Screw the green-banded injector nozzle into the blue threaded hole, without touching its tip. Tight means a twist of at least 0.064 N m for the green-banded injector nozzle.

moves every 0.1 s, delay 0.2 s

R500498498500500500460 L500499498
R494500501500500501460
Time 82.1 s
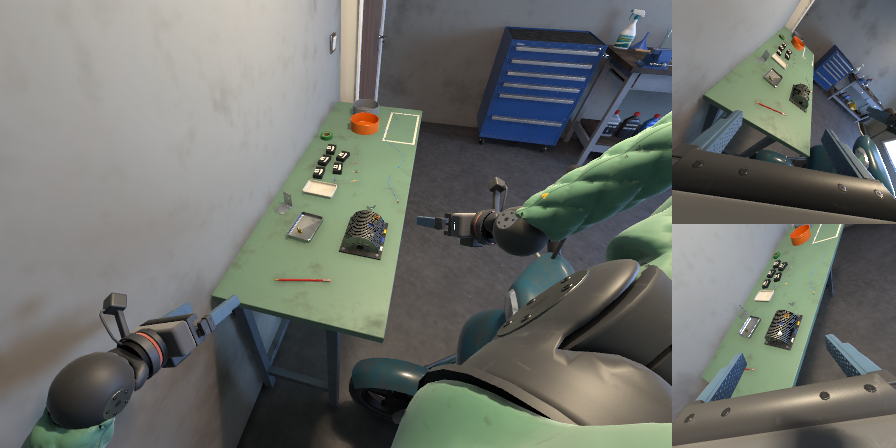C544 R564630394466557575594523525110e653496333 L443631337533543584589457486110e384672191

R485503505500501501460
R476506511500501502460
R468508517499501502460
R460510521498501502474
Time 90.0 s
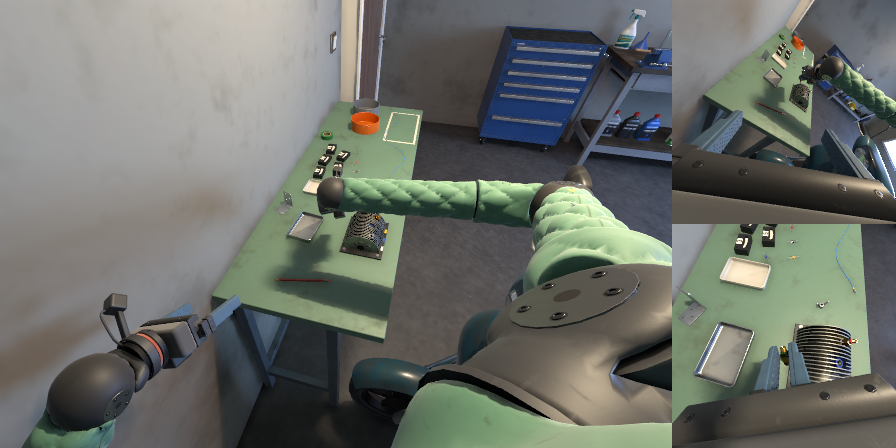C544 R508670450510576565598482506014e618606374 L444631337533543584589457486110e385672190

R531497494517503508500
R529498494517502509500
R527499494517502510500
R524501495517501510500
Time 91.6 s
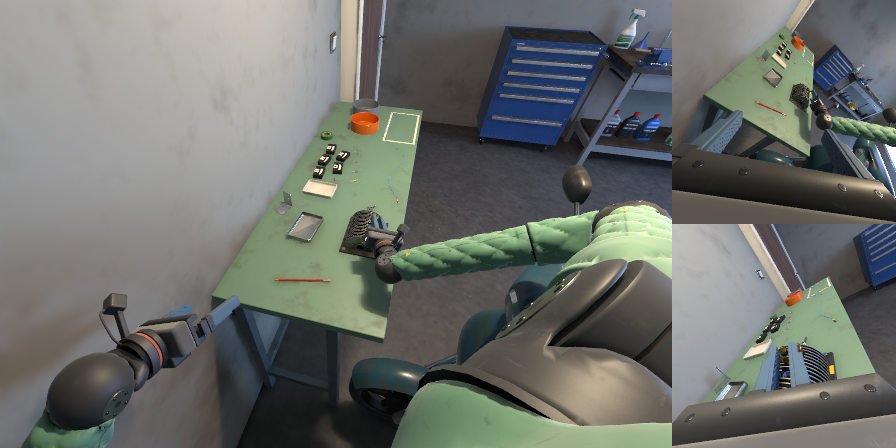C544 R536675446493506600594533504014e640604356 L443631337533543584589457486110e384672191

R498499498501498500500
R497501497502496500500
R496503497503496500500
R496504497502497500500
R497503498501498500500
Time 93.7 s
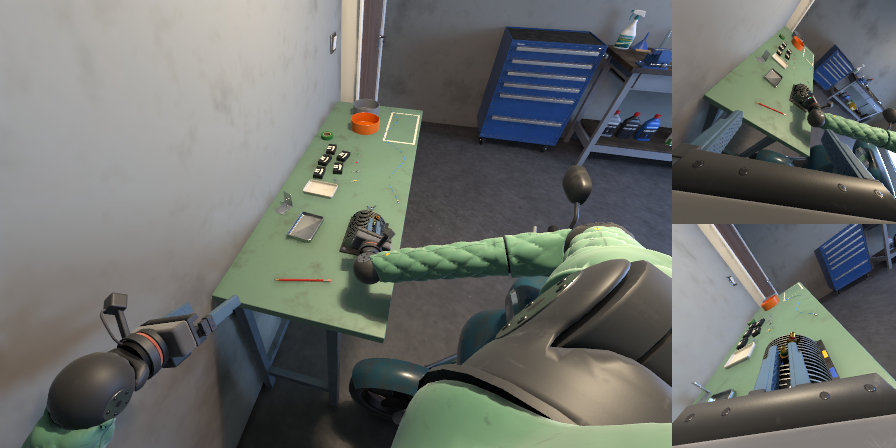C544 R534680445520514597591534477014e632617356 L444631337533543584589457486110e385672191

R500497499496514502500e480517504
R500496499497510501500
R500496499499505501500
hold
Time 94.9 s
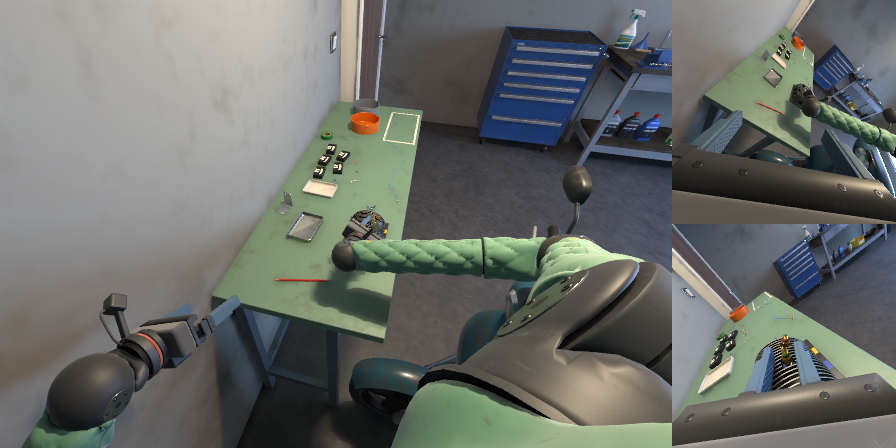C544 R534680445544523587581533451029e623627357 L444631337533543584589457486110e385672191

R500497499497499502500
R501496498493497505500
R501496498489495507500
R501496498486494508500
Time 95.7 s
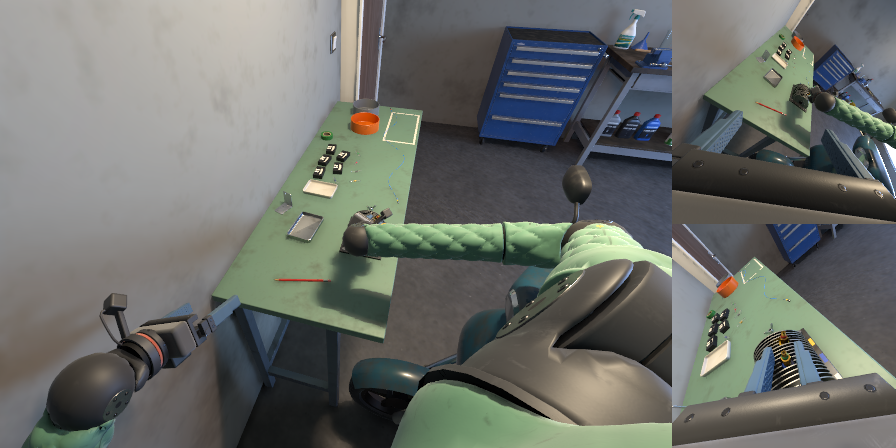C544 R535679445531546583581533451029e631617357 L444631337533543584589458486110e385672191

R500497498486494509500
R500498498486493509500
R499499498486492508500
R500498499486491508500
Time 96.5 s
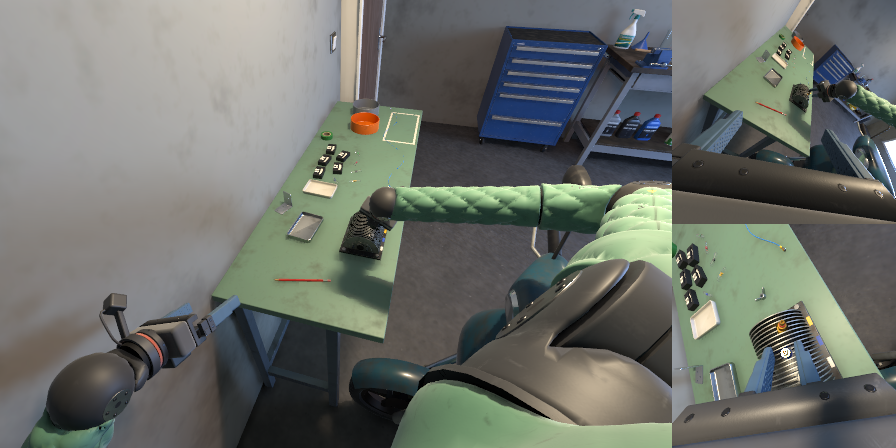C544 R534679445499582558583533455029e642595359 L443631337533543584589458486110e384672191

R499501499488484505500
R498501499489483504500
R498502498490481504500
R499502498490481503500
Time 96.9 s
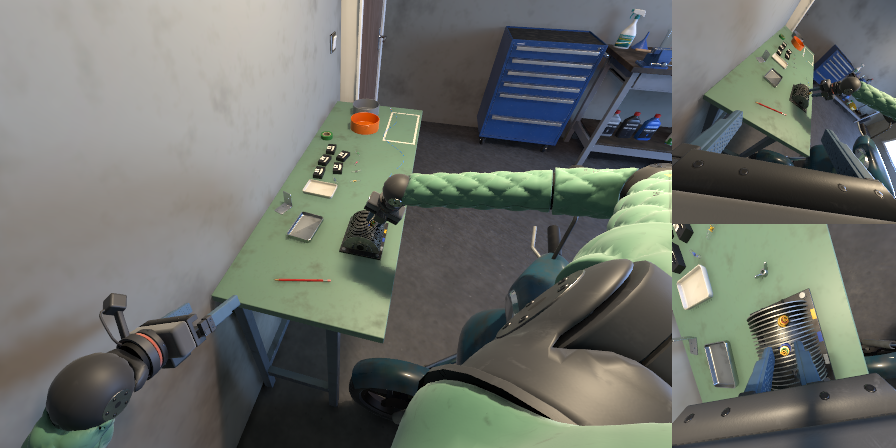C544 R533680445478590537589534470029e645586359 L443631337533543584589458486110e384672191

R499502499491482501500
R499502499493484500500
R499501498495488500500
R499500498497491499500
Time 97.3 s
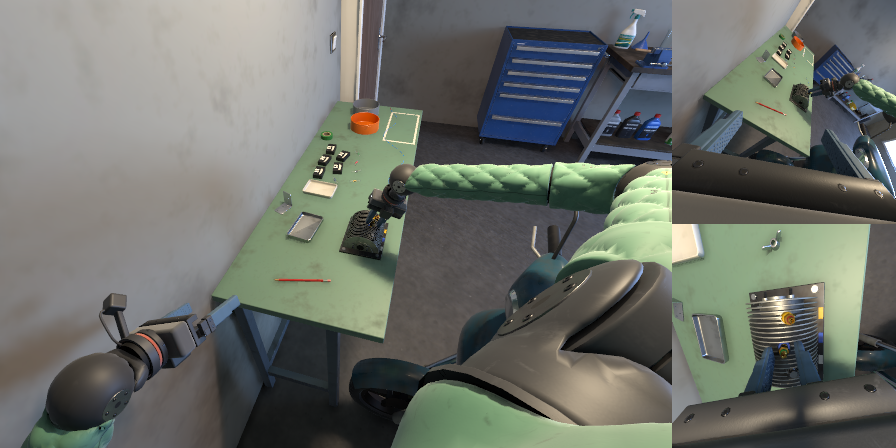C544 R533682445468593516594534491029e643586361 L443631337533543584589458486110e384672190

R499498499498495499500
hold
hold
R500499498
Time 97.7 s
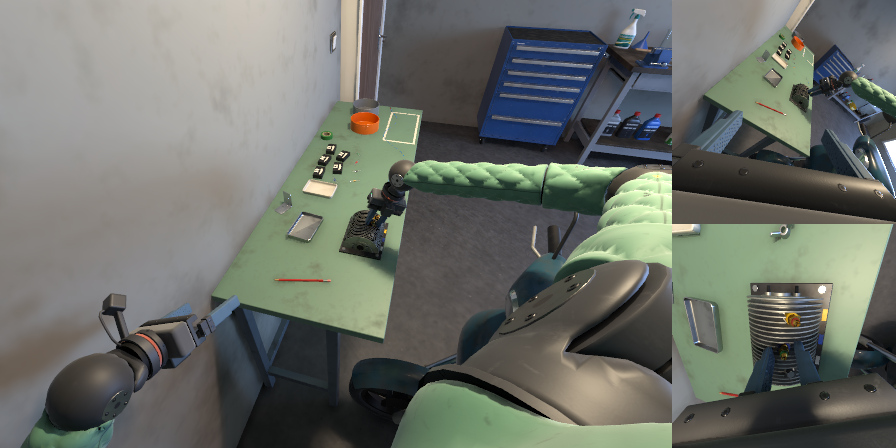C544 R532682444467594508594533500029e641588362 L443631337533543584589457486110e384672190

hold
hold
R500498499501500500471
hold
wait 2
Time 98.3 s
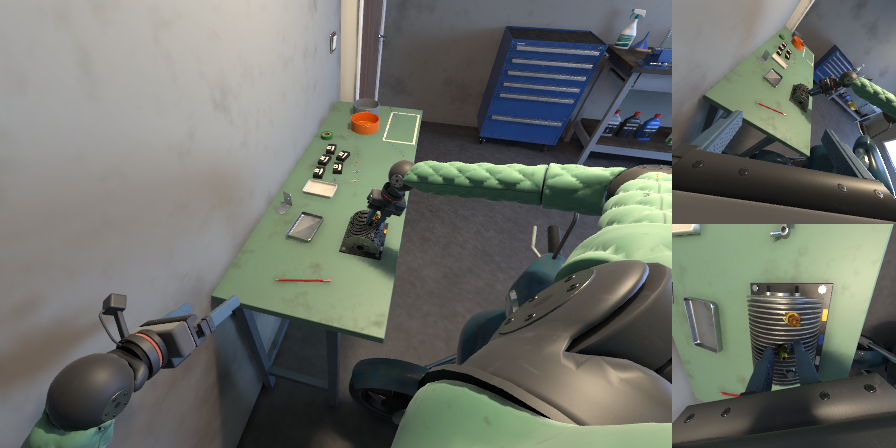C544 R532682444467594509594533500016e641588362 L443631337533543584589457486110e384672190

R500498498497507501500
R500498498493518502500
R500498498490530503500
R500498498486540503500
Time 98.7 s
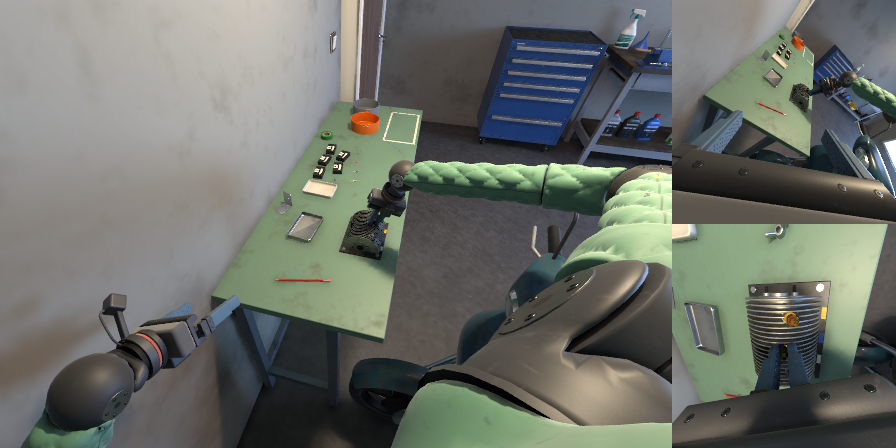C544 R532682444467594508594534491012e641588362 L443631337533543584589457486110e384672190

R500498498483546504500
R500498498483547504500
R500498498484547504500
R499498498483548505500
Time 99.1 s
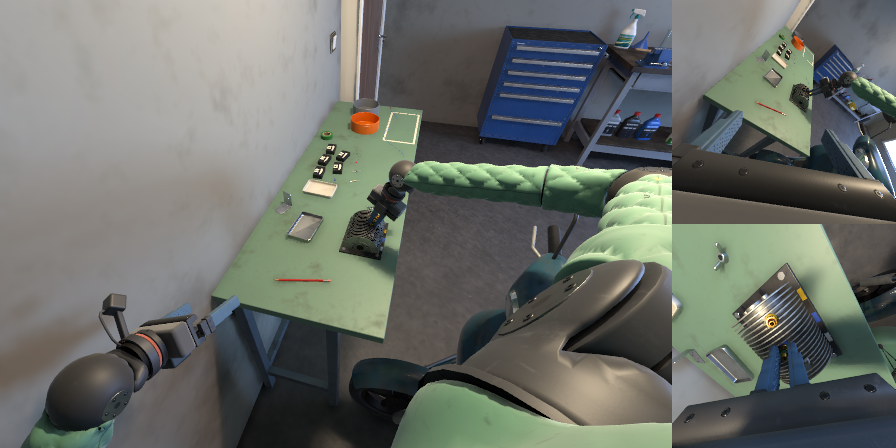C544 R532682444467594509567530433012e642589361 L443631337533543584589457486110e384672190

R499498498483548505500
R499498499483548504500
R499498499483547504500
R499498499484547505500
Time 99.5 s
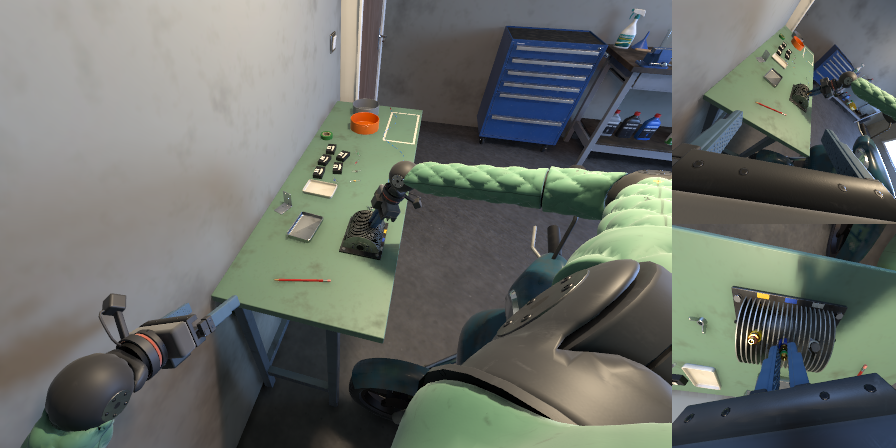C544 R532682444467594509501510400012e642590361 L443631337533543584589458486110e384672190

R499498499484548505500
R499498500483548504500e496505502
R499498500483548504500
R499498500484548505500
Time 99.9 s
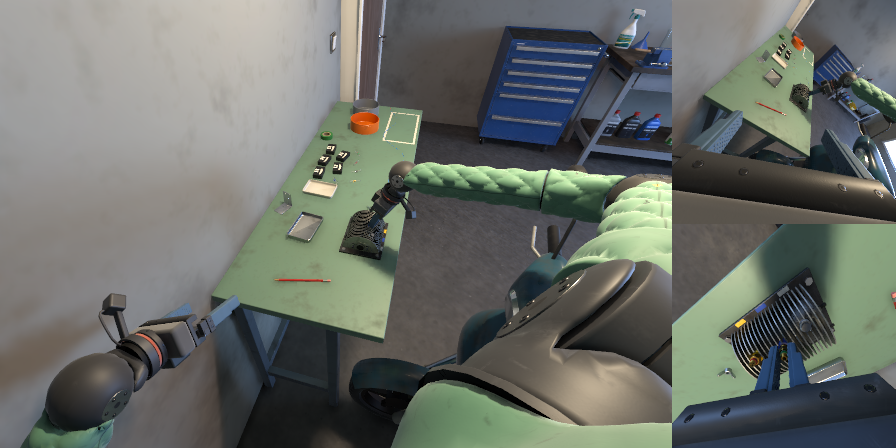C544 R532683444467594509442487420012e642592360 L443631337533543584589457486110e384672190

R500498500484548505500
R500498500484548504500
R500498500484548504500
R500498500484548505500
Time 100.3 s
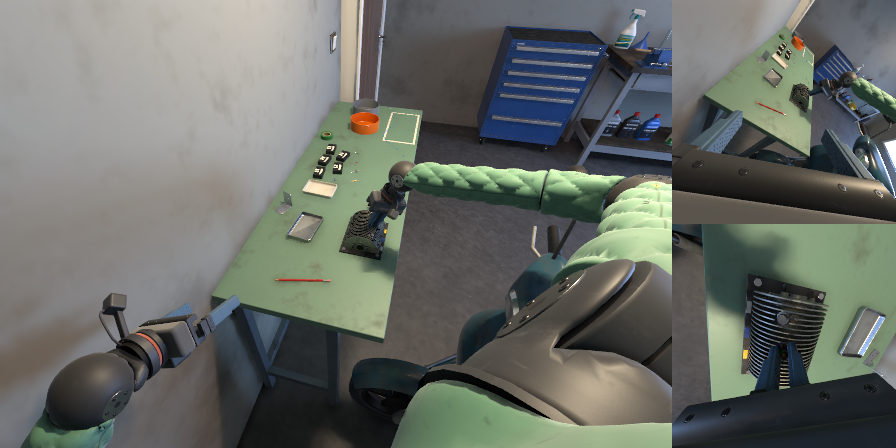C544 R532682444467594508407468484012e642592360 L443631337533543584589457486110e384672191

R500498500484548505500
R500498500483548504500
R500498500484547504500
R501498500484547504500
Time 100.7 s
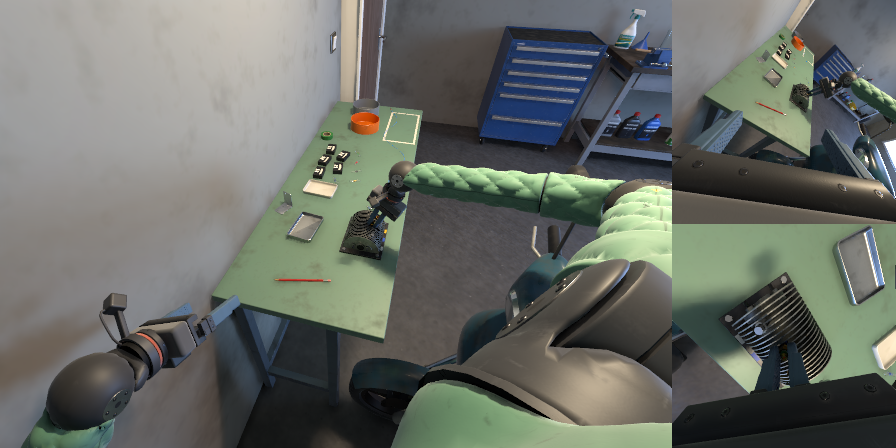C544 R532682444467594508431470566012e642594359 L443631337533543584589457486110e384672191

R501498500483549504500
R501498500484547504500
R501498499486543503500
R501498499489532502500
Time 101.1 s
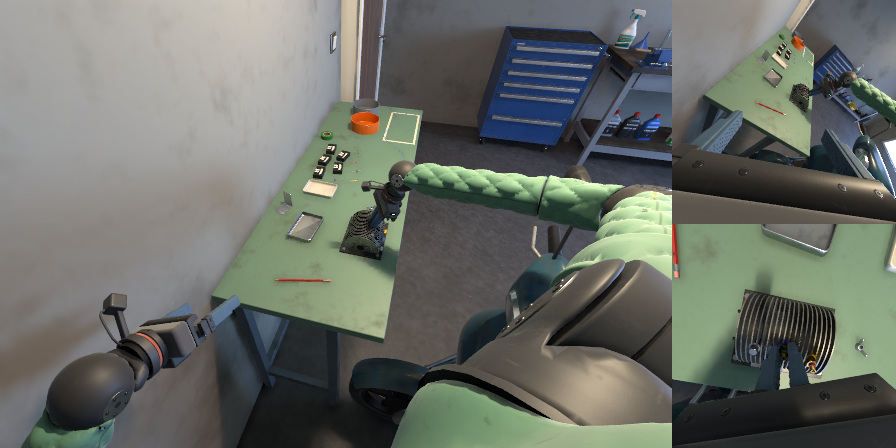C544 R532682444466594508496490599012e642597358 L443631337533543584589457486110e384672190

R501498499493520502500
R501498499497509501500
hold
hold
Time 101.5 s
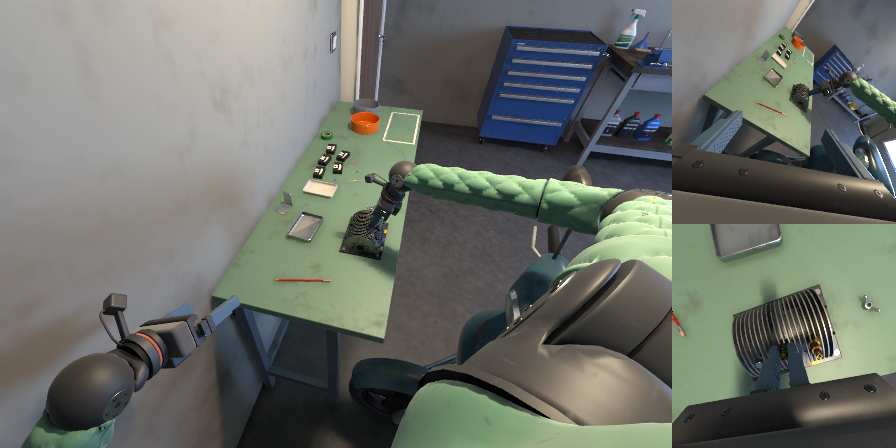C544 R532682444466594509537505593012e642598357 L443631337533543584589457486110e384672190

R501498499500499499510
R501498499500499499509
hold
R501498498501500500500
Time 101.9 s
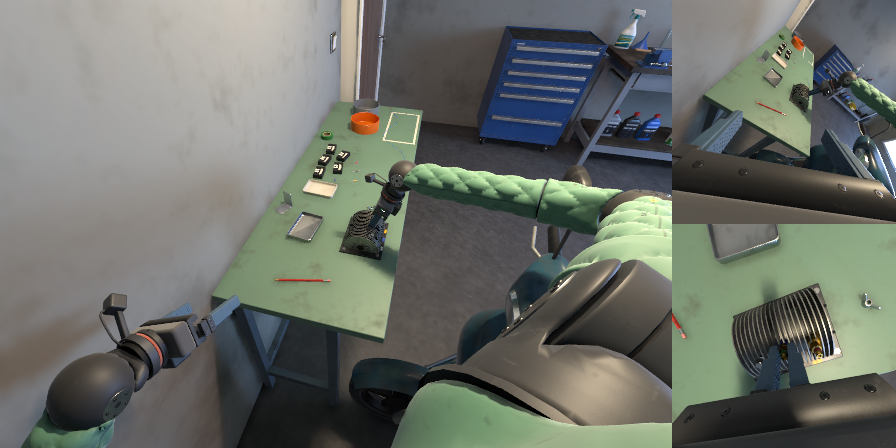C544 R532682444467594508537505593014e641599357 L443631337533543584589457486110e384672190

R500498498501498500500
R500498498505487499500
R499498499509475498500
R500498499513463496500
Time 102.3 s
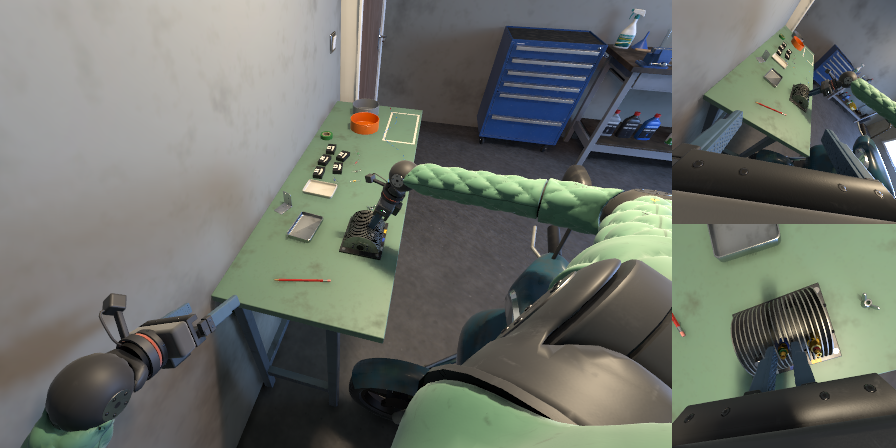C544 R532682444467594508536504593021e641598357 L443631337533543584589458486110e384672190

R500498499516455496500
R500498498517452496500
R500498498518450495500e497498504
R500498499518450495500
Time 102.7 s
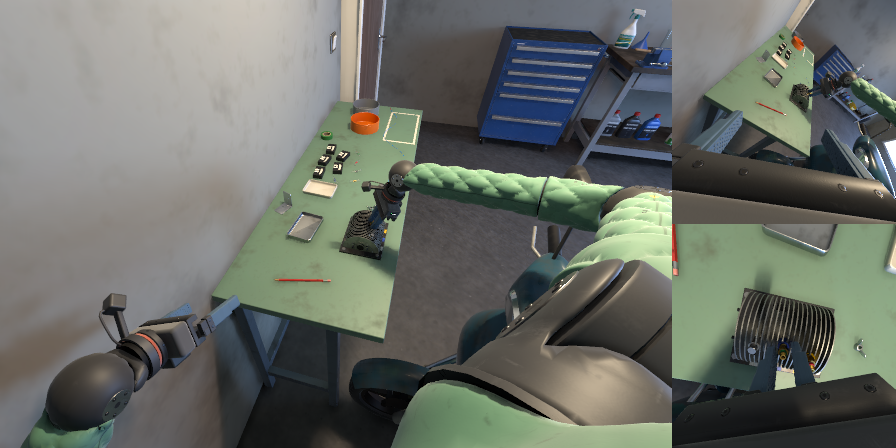C544 R532682444467594508476483595021e642597358 L443631337533543584589457486110e384672190

R500497499518450496500
R500498498517451496500
R500498499518450495500
R500498499518451496500
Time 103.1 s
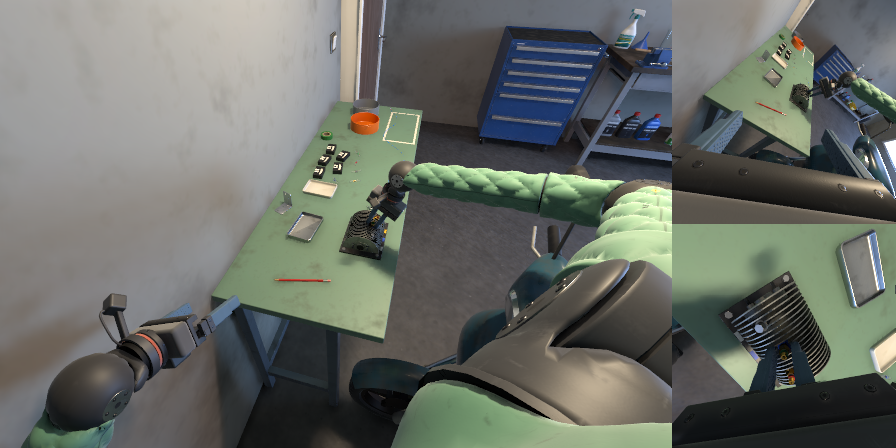C544 R532683444467594509417466544021e642594359 L443631337533543584589457486110e384672190

R500498498517451496500
R500498498517451495500
R500498499517451495500
R500498499518451495500
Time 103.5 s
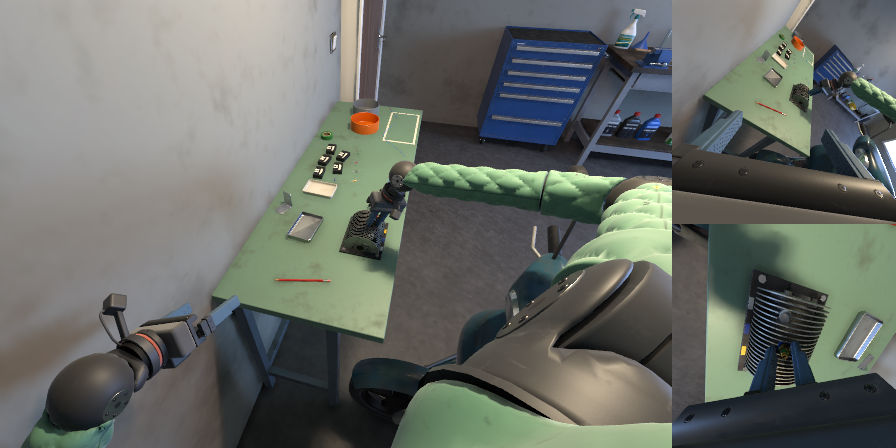C544 R532683444466594508410471467021e642593360 L443631337533543584589458486110e384672190

R500498499518451496500
R500498498518450496500
R500498498517452495500
R500498499517451495500
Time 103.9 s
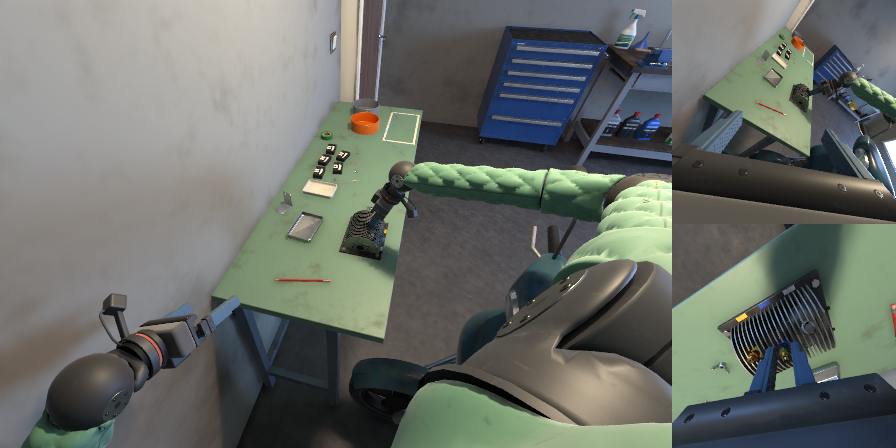C544 R532683444467594509451490414021e642592360 L443631337533543584589457486110e384672190

R500498499517451496500
R500498499518451496500
R500497499518452496500
R500497498518450495500
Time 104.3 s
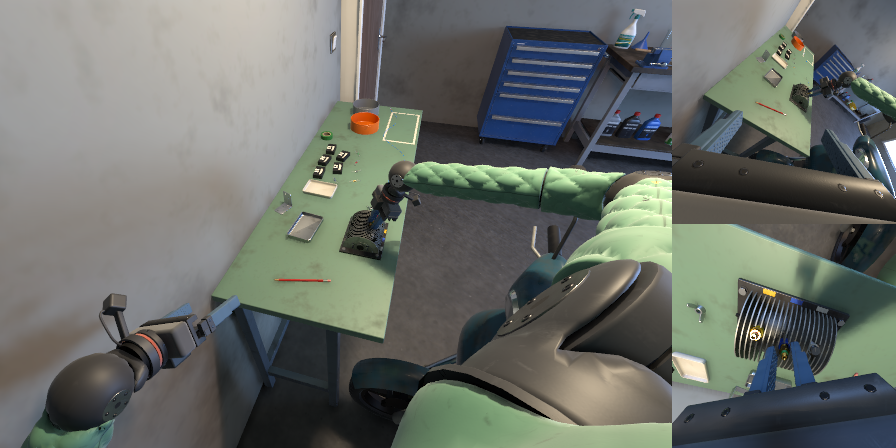C544 R532683444467594508531519407021e641591361 L443631337533543584589457486110e384672190

R500498498517451495500
R500498498517452496500
R500498499517453496500
R500498499514461497500
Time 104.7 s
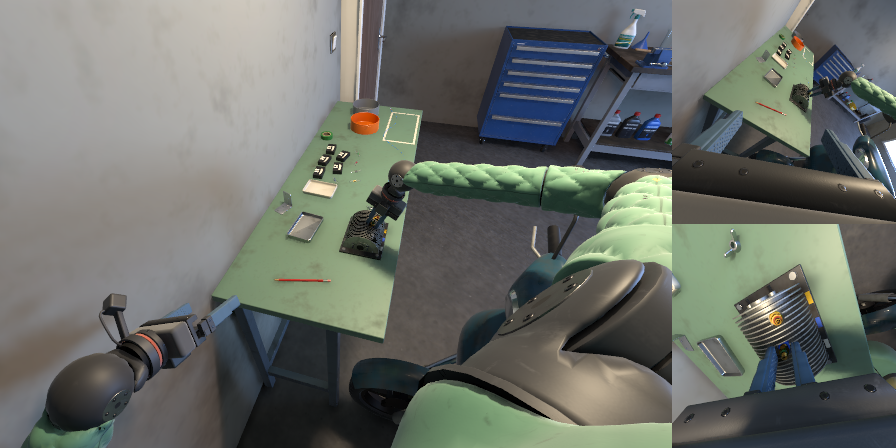C544 R532682444467594508586534462021e641590361 L443631337533543584589458486110e384672190

R500499498510473498500
R500498498506485499500
R500498498502495499500
hold
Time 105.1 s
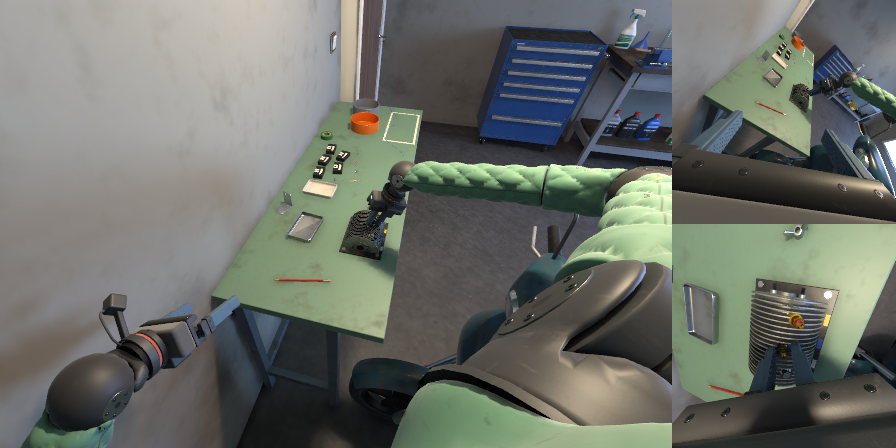C544 R532683444467594509593532516021e642589361 L443631337533543584589457486110e384672190

R499498499
R499498499500500500479
hold
hold
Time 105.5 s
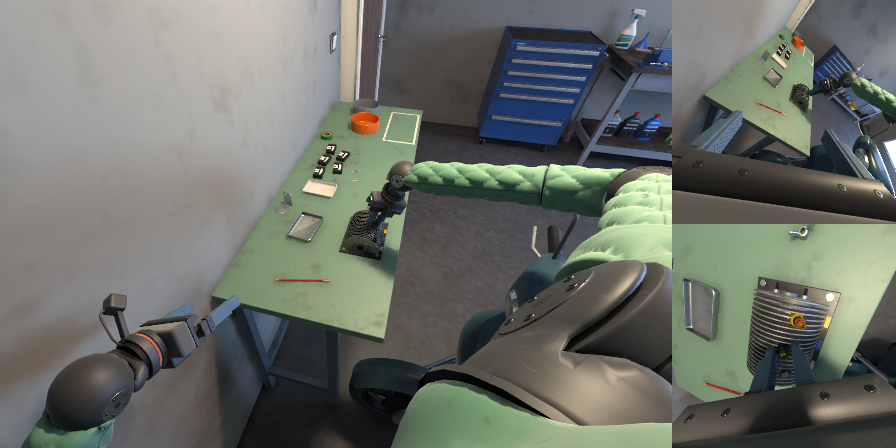C544 R532683444467594509593531518021e641589362 L443631337533543584589457486110e384672190

hold
R500498499499502500500
R500498499496513501500e497502502
R500498499492525503500
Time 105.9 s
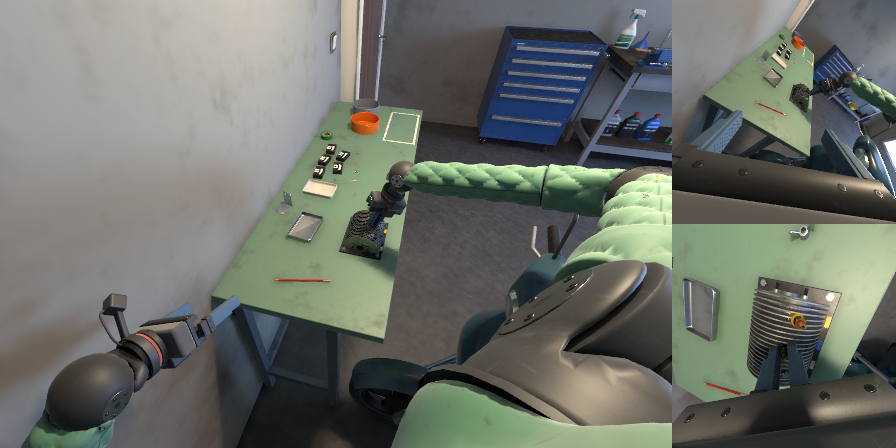C544 R532683444467594508593531517012e641589362 L443631337533543584589458486110e384672190

R500498498487537504500
R500498498484546504500
R500498498483549504500
R500498498483548504500
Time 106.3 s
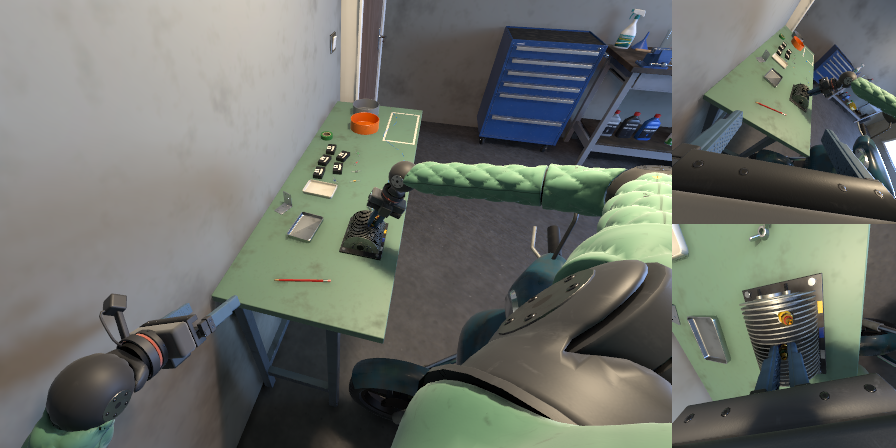C544 R532683444467594509589535470012e641589362 L443631337533543584589457486110e384672190

R500498498483548504500
R500498499482549505500
R500498499483549505500
R500498499483550504500
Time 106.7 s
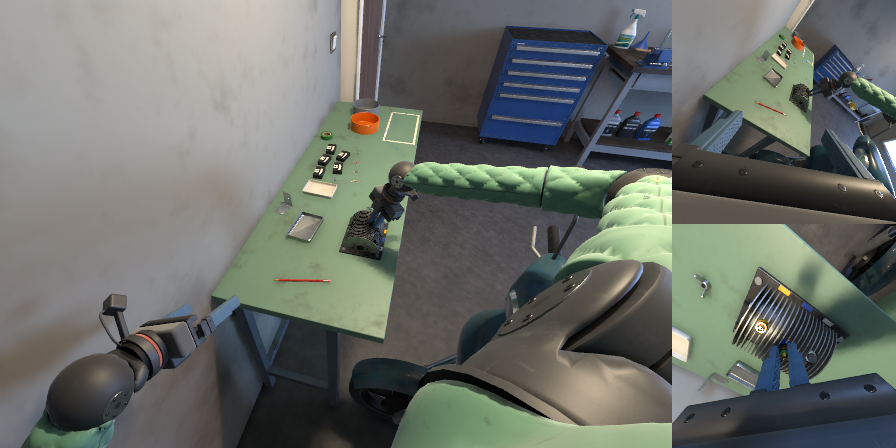C544 R532683444467594509541523411012e642590361 L443631337533543584589457486110e384672190

R500497499483548504500
R499497499483548505500
R500497499483549505500
R500497499483549505500
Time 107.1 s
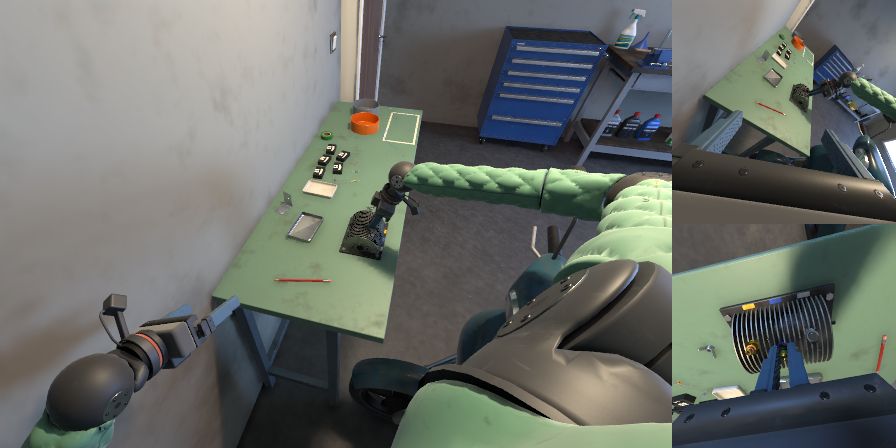C544 R532683444467594509476501403012e642591360 L443631337533543584589457486110e384672190

R500497499482550505500e496508501
R500497499483549504500
R500498499483549504500
R500498499483550505500
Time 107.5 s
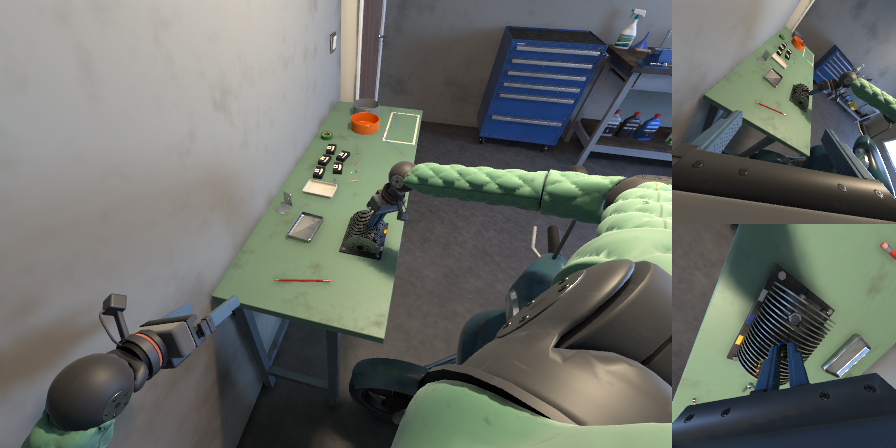C544 R532683444467594509414473457012e642592360 L443631337533543584589457486110e384672190

R500498499483550505500
R500498500483548504500
R500498499483550505500
R500498499483550505500e497507500
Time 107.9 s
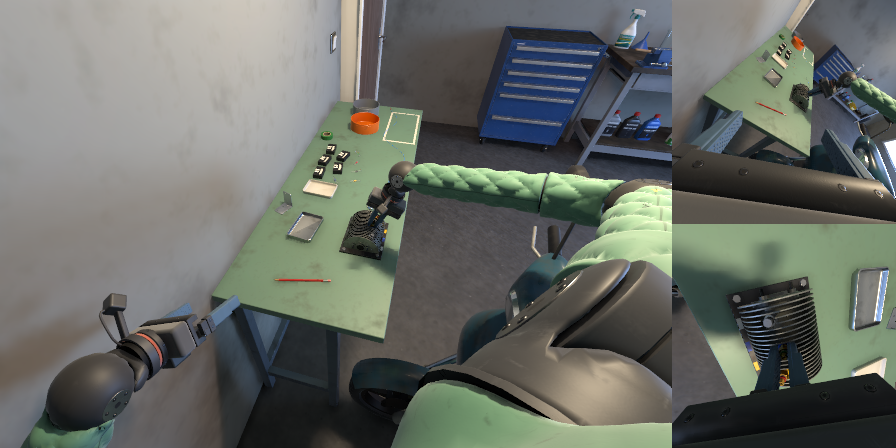C544 R532683444467594509410466525012e642594359 L443631337533543584589457486110e384672190

R500498499483548504500
R500498499483549504500
R500498499483550504500
R501498499484547504500
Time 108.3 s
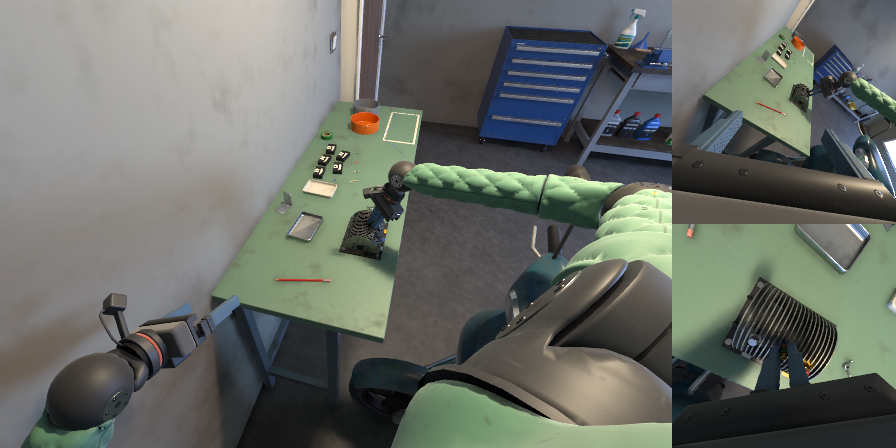C544 R532683444467594508465479591012e641596359 L443631337533543584589457486110e384672190

R500498499487538504500
R500498499491527502500
R500498499495515501500
hold
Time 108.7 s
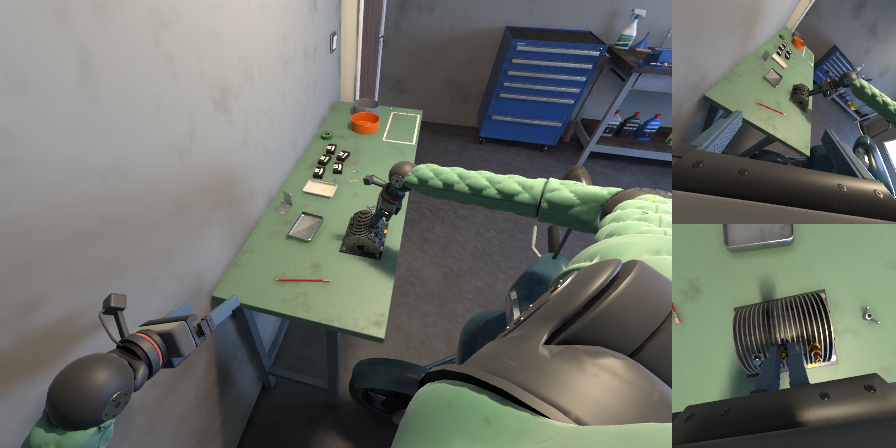C544 R532683444467594509528501596012e642598357 L443631337533543584589457486110e384672190

hold
R500498499500500500510
R500498499500500500509
hold
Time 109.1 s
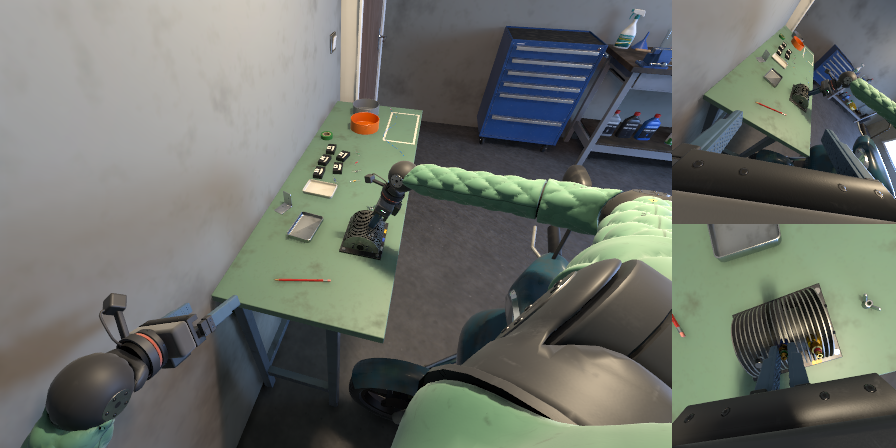C544 R532683444467594509536504593012e641599357 L443631337533543584589457486110e384672190

hold
R500498498501498500500
R500498498505487499500
R500498498509475498500
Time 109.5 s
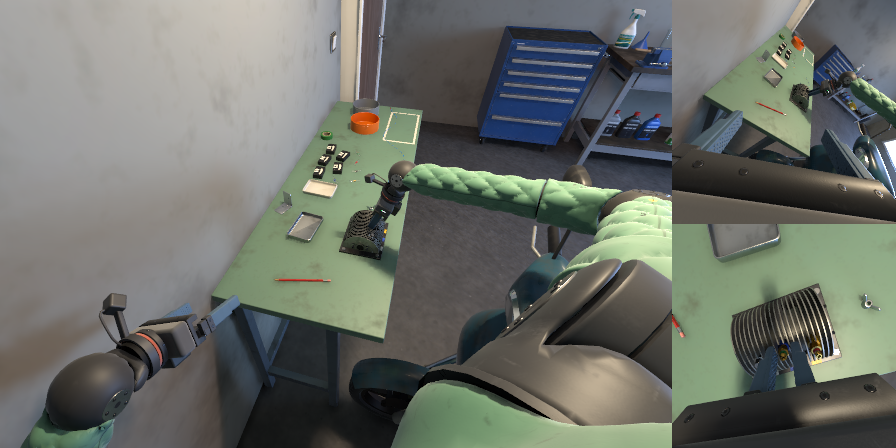C544 R532683444467594508536504593021e641599357 L443631337533543584589458486110e384672190

R500498498513463496500
R500498499516455496500
R500498499517452496500
R500498498518451496500e497498504
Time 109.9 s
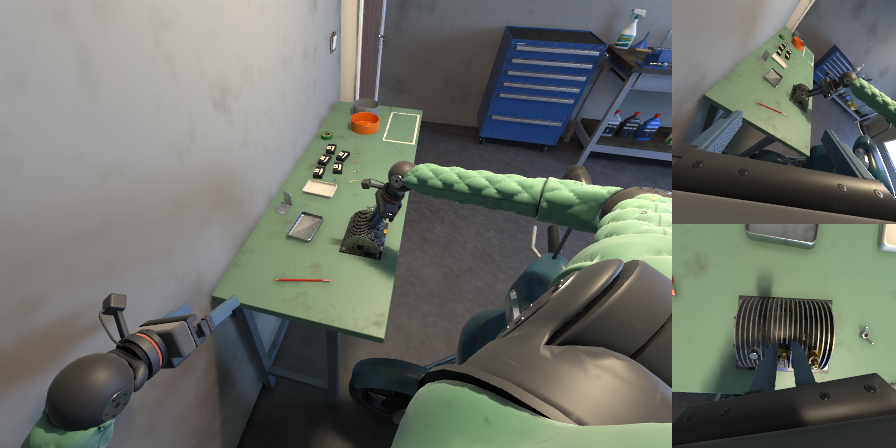C544 R532683444467594508492488599021e641598358 L443631337533543584589458486110e384672190

R500497499518451496500
R501497499517452495500
R500498498517452495500
R500498498517451496500
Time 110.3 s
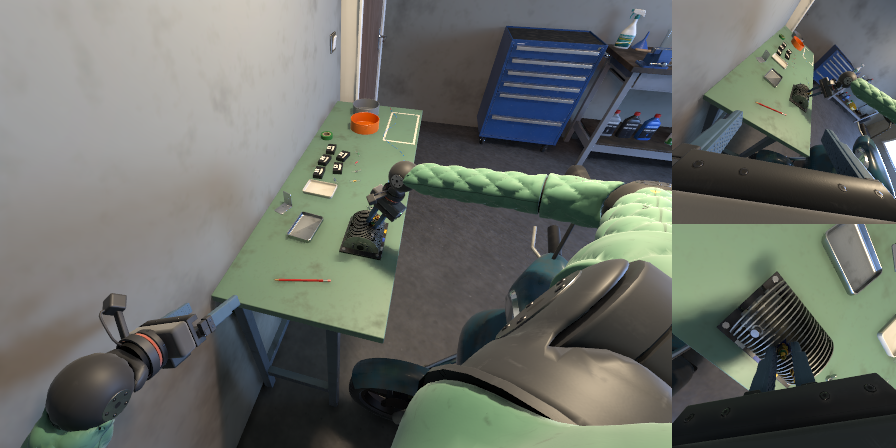C544 R532683444466594509433470568021e642595359 L443631337533543584589457486110e384672190

R500498499518450496500
R500498499518452496500
R500498498517452495500
R500498498517451495500
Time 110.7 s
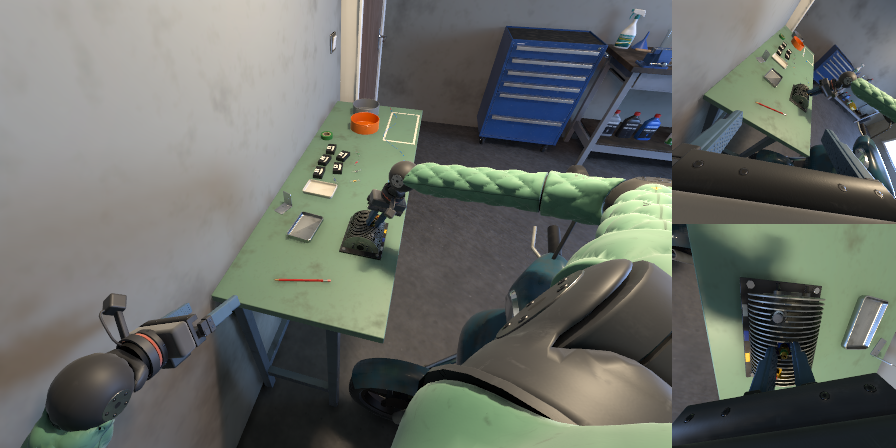C544 R532683444466594509406468486021e642593360 L443631337533543584589457486110e384672190

R500498499518450495500
R500498499518451495500
R500498499517451496500
R500498498517451496500
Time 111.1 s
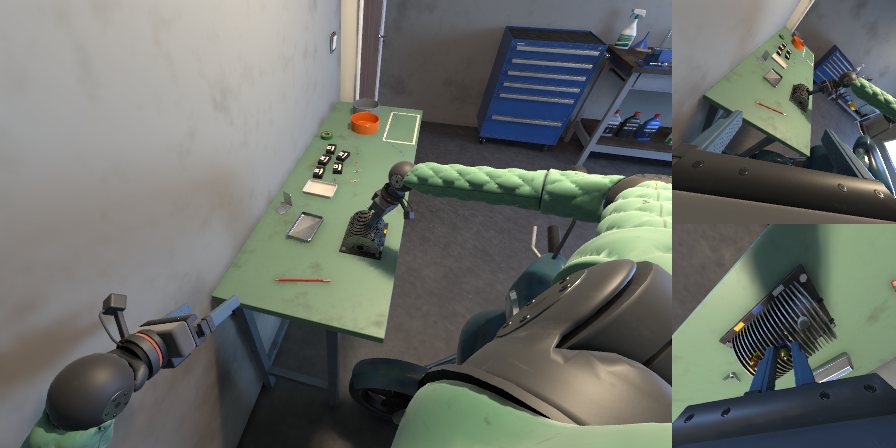C544 R532683444467594509442487420021e642592360 L443631337533543584589457486110e384672190

R500498498518451495500
R500498499518451495500
R500498499517451496500
R500498499517452496500
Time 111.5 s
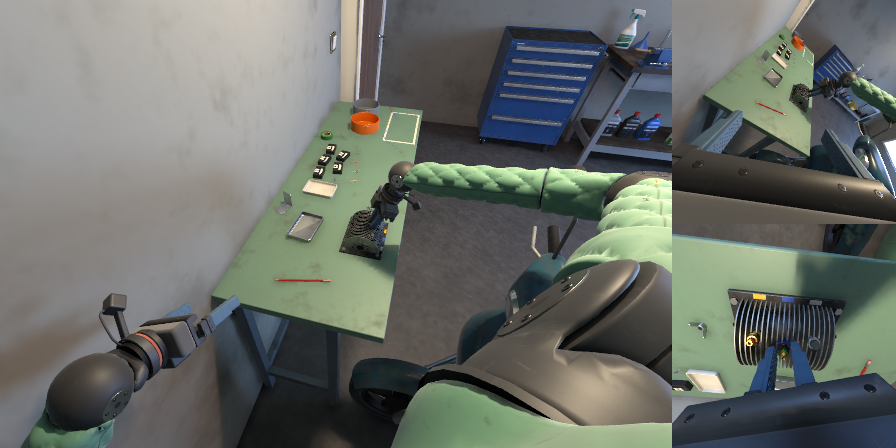C544 R532683444467594509514514402021e641591361 L443631337533543584589458486110e384672190

R500498499518451496500
R500498498518452496500
R500497498518451495500e496500504
R500497498517453495500
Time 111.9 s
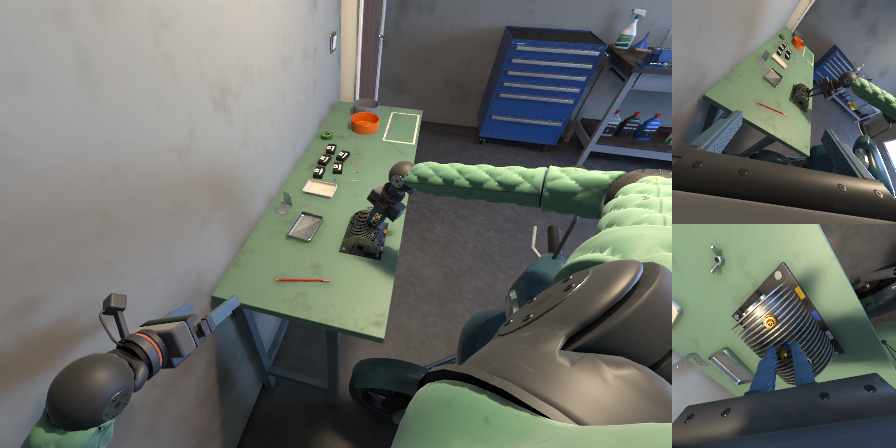C544 R532683444466594509576532444021e641590361 L443631337533543584589457486110e384672190

R500498499513462497500
R500499498510472498500
R500498498506485499500
hold
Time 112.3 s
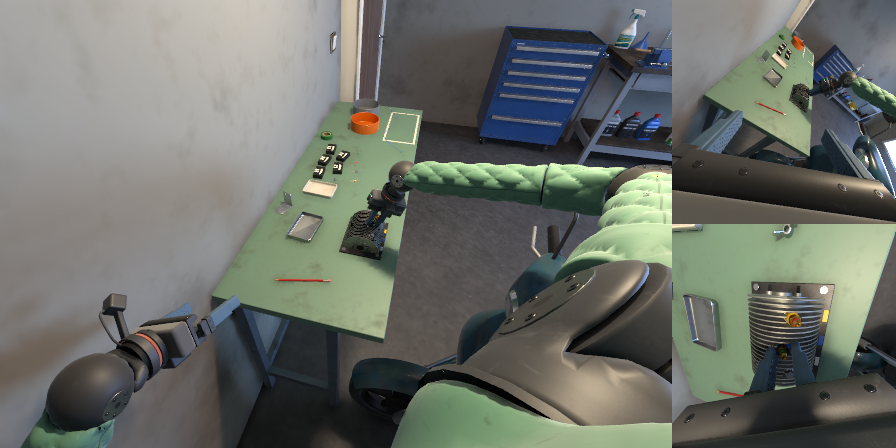C544 R532683444466594508594533508021e641588362 L443631337533543584589457486110e384672190

hold
hold
R500498499500500500479
hold
hold
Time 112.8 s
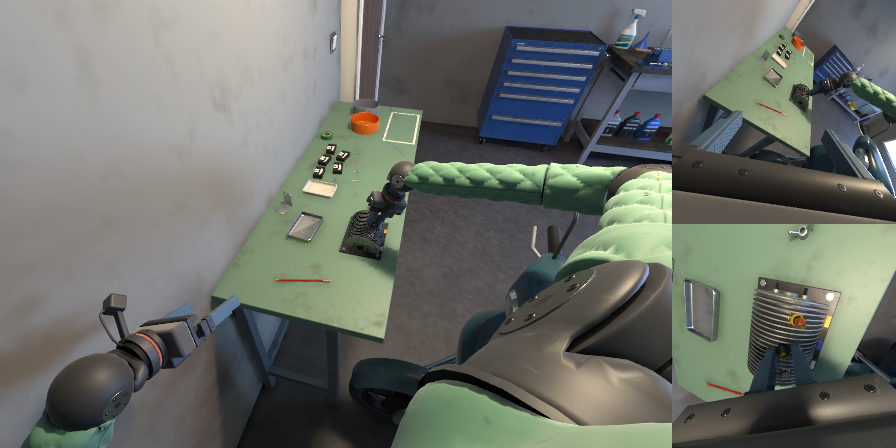C544 R532683444466594509593532517021e642588362 L443631337533543584589458486110e384672190

hold
R500499499498507500500
R500499499493519501500
R500499499489532503500
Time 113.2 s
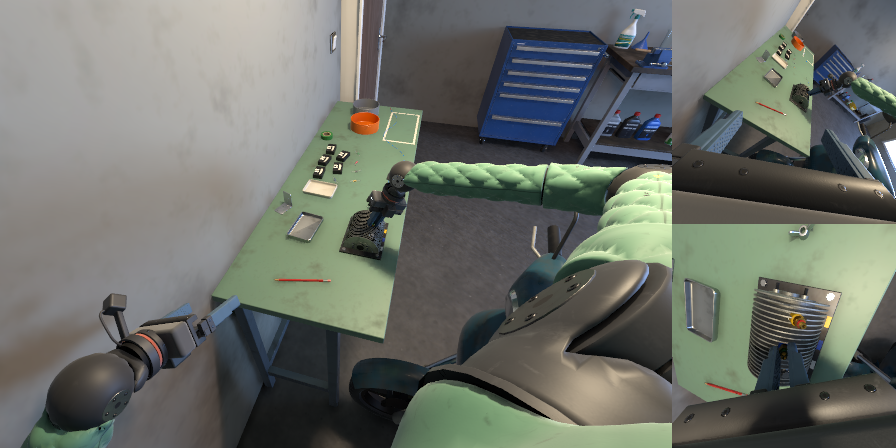C544 R532683444466594509593532517012e642588362 L443631337533543584589457486110e384672190

R500499498485542504500
R500499498483548504500
R499499498483549504500
R499499499483549504500
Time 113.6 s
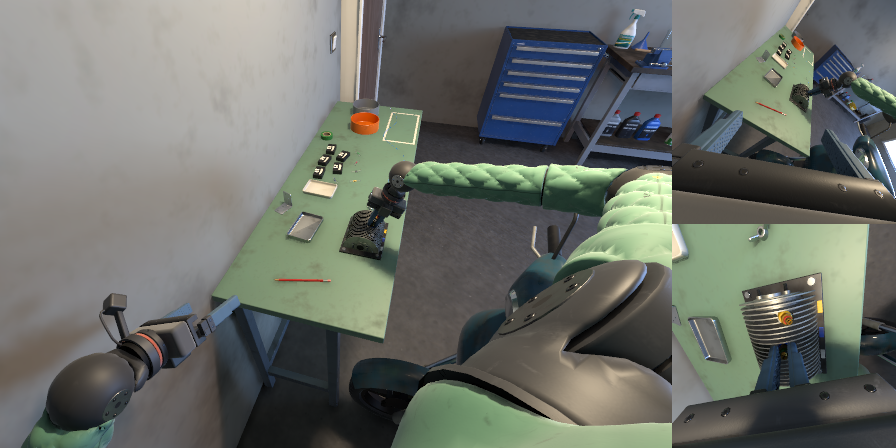C544 R532683444466594509589535470012e642589362 L443631337533543584589457486110e384672190

R499498499483548504500
R499498499483548505500
R499498499482549505500
R499498499483549504500
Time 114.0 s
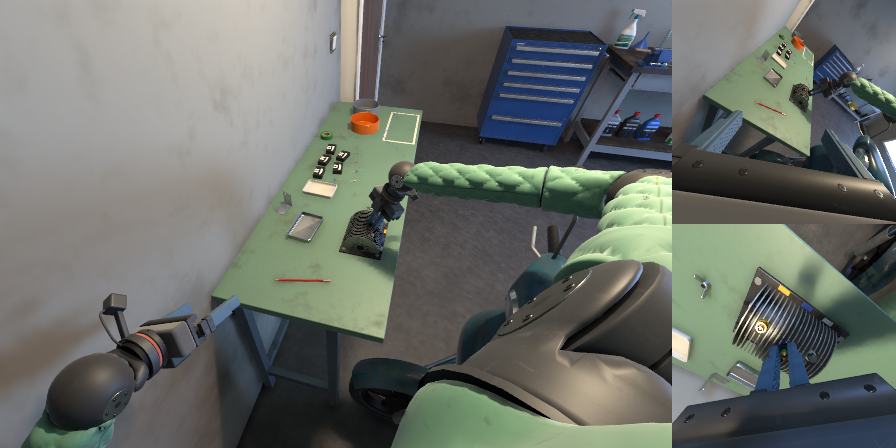C544 R532683444467594509548525416012e641590361 L443631337533543584589458486110e384672190

R499498499483549504500e497505501
R499498499483549505500
R499498499483550505500
R499498499483549505500
